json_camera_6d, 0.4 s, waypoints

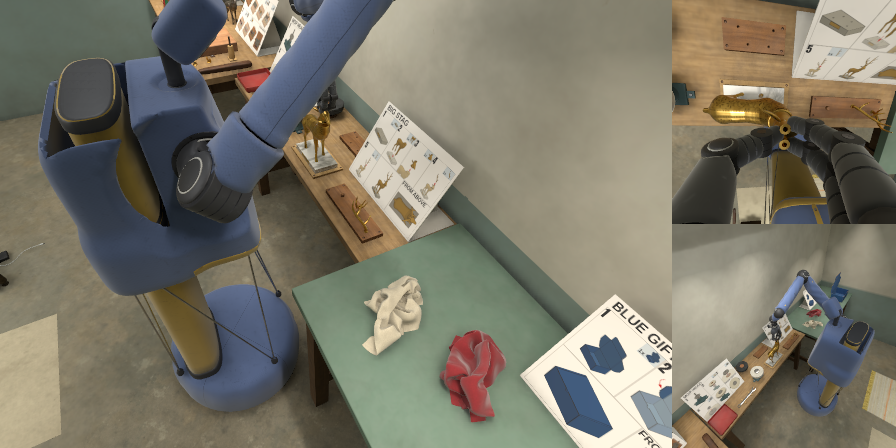R -42 -412 1386, 2 77 64, 45 57 -69, 2, tips 0 -12 175, 15 13 178, -15 13 178. Base. Camera 1773, 2 -69 -72
{"arm": {"position": [-0.042, -0.412, 1.386], "rotation": [0.895, -0.303, 0.327, 0.445, 0.567, -0.693], "gripper": 0.002, "thumb": [0.000, -0.012, 0.175], "index": [0.015, 0.013, 0.178], "middle": [-0.015, 0.013, 0.178]}, "base": [0.000, 0.000, 0.000]}

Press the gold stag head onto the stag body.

{"arm": {"position": [-0.042, -0.414, 1.382], "rotation": [0.895, -0.302, 0.329, 0.446, 0.568, -0.692], "gripper": 0.000, "thumb": [0.000, 0.016, 0.159], "index": [0.015, -0.013, 0.166], "middle": [-0.015, -0.013, 0.166]}, "base": [0.000, 0.000, 0.000]}
